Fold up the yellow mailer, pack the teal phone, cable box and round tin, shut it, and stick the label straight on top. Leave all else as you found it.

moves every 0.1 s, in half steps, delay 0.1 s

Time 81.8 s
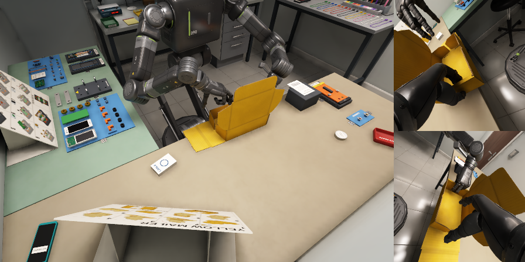C547 R518647428506600502596493526096t520490624i523606624m506606626r490540567l477539562e432641441 L568673451501600497584501554013t515468624i523441625m506441624r490458553l478459553e600631538

R504502499t496504501i500499501m500498500r500500499 Lr500501504
R525512504500498503500t498510501i500493501m500493500 L503522508t500496499i500498500m500498500l500500501
R552526509498494507500t499514501i500488501m500488500 L502508506t500502500i500494501m500493501r500502508l500500503
R571538514497492510500i500490500m500488500 L502496506t500507500i500490501m500490501r500502512l500501503
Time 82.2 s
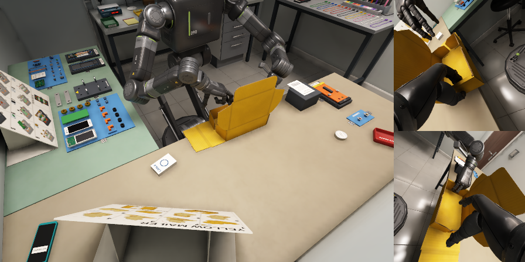C547 R521649429505600501596495527091t515494624i523599626m506602625r490540566l479539560e437642440 L568672452501600498584500554014t515468624i523440625m506440624r490458554l478459554e600631538

R574544515496492511500m500488500 L501484504t500508500m500491501
R554538512i500493499m500488500 L504462505i500495500r499500507l500500502
R529524508497498502500t500502498i500490500m500488500 L504438505
R510514503498498501500t500508500i500489500m500488500 L517426510495494506500r500500501l501500502
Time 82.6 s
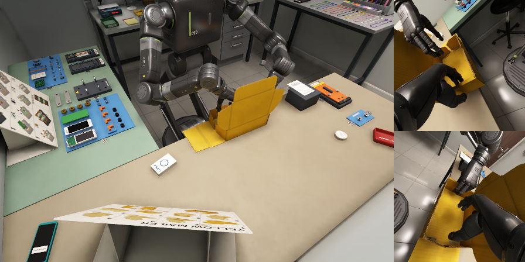C547 R533657431499600500595501532070t515504625i523591626m506588626r490540566l479539560e447643440 L568669452500600500584500554030t515476624i524431626m506430625r490460566l478460557e601629538

R507514502t500511500i500489500m500488500 L538426511487486512500
R506514501t500511500i500489500m500495500 L562444516480476520500t501500500
R506514501t500510500i500495500m500496500 L579464518473470528500l500501501
R506514501t500504500m500499500 L588474521469466531500e510516590
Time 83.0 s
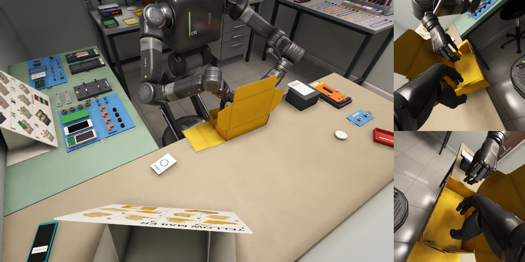C547 R535660431498600499594502533046t515514625i523576626m506574626r490540566l479539560e448644441 L575654453492599491578511561032t515477624i524430625m506430625r490460567l479460558e605626544

R506514501t501506499i500495499m500494499r500500499l500500499 L588478521469466531500
R503514500t500501500i500498500m500499500r500501500 L580480517471468527500
R502514499t500503500i500498500m500498500 L565484513475472524500
R500514497t501514497i500494499m500494498r500500499l501501498 L539488508485482514500
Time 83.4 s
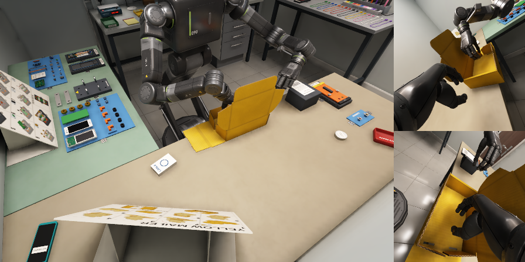C547 R537664431498600499594502533036t515520624i523571625m506570625r490540566l478539560e448645442 L595648456475590464553544572032t515477624i524430625m506430625r490460567l478461559e606631564

R500514497t500502500i501500500m500501500r500500501l501500500 L515494504495494506500
R500514497r500500501 L500498500498500501500
R500514497r500500501l500500501
R502514499i500501500
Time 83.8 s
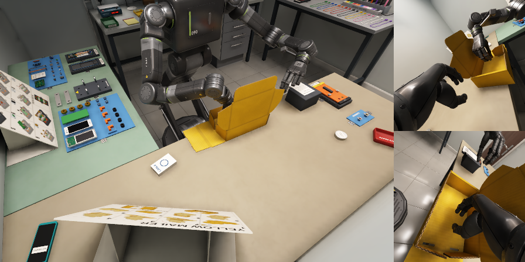C547 R537666430498600499594502533030t515525624i524570625m506570625r490540566l479539559e448645443 L598647457473587458547550573032t515477624i524430625m506430625r490460567l478461559e605632565

R500514500
R500514500
R502514499
R502514499
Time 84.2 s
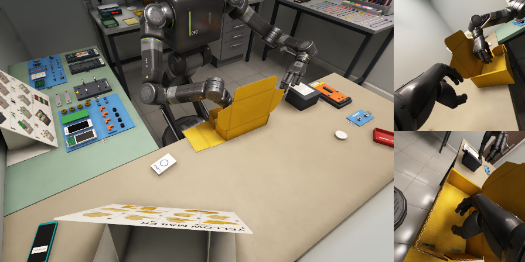C547 R538670430498600499594502533034t515523624i524571625m506571625r490540566l479539560e448646444 L598647457473587458547550573032t515477624i524430625m506430625r490460567l478461559e605632565

R502514499
R500514500
R498514501
R498514501
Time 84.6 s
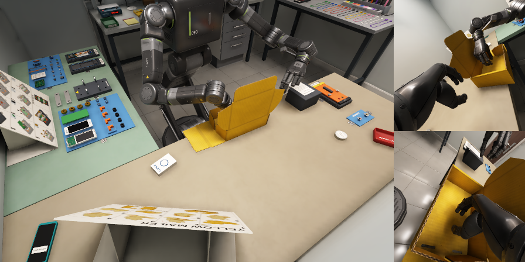C547 R538673429498600499594502533034t515523624i524571625m506571625r490540566l479539560e448647444 L598648457473587458547550573032t515477624i524430625m506430625r490460567l478461559e605632565

R498514501
R498514501
R498514501
R497514500
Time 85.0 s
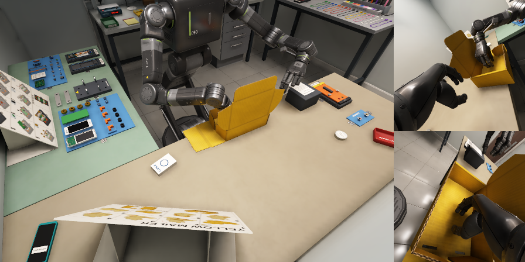C547 R538677429498600499594502533034t515523624i524571625m506571625r490540566l479539560e448648445 L598648457473587458547550573032t515477624i524430625m506430625r490460567l478461559e605632565

R497516500
R496522501
R496530501i500502501
hold
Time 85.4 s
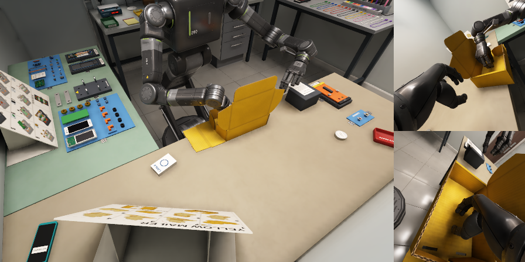C547 R539677429499600499595501533033t515522624i524570625m506570625r490540566l479539560e448648446 L598647457473587458547550573032t515477624i524430625m506430625r490460567l478461559e605632565

R494530499i499503501m501502501
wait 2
Ri500504501m500503501
hold
Ri500505501 L499498496
hold
